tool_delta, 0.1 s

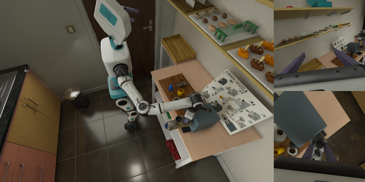R 273 915 366, 1 100 0, -54 0 -84, 39. L -69 552 1181, 95 17 -26, -28 6 -96, 128. Base. Camera 1075, -8 82 57, 100 10 0

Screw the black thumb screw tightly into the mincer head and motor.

R500500500501500452500 L500500500 B500500500
